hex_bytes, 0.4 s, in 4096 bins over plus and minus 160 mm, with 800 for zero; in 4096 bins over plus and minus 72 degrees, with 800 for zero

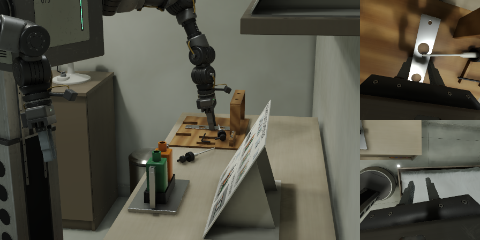R -319 490 1335, 18 96 -22, 3 -23 -97, 30. L 122 711 2267, 17 98 -3, -19 0 -98, 41. Camera 733, 0 29 96, 100 1 0

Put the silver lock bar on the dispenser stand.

800800800800800800BA27F97627EF81A7FE765B73
